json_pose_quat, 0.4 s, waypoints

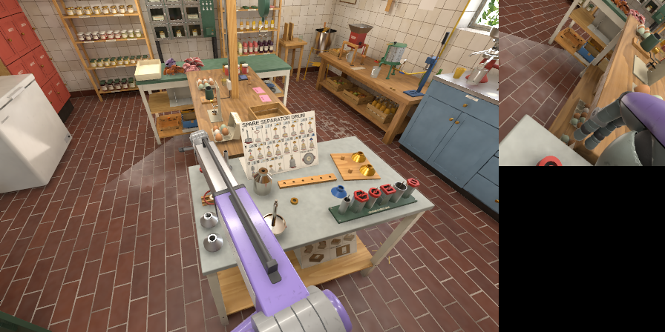R 886 -168 94, -1 0 -100, 95 -32 -1, 52, tips 15 14 122, 24 81 123, 7 81 123, -9 31 79, -18 32 71. Base. Camera 26 123 833, 61 -43 -67, -57 -82 0
{"arm": {"position": [0.886, -0.168, 0.094], "rotation": [0.001, -0.814, -0.581, 0.005], "gripper": 0.052, "thumb": [0.015, 0.014, 0.122], "index": [0.024, 0.081, 0.123], "middle": [0.007, 0.081, 0.123], "ring": [-0.009, 0.031, 0.079], "little": [-0.018, 0.032, 0.071]}, "base": [0.000, 0.000, 0.000]}

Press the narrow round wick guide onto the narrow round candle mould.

{"arm": {"position": [0.916, -0.158, 0.057], "rotation": [-0.001, -0.813, -0.582, 0.002], "ring": [-0.008, 0.031, 0.078], "little": [-0.017, 0.032, 0.071]}}
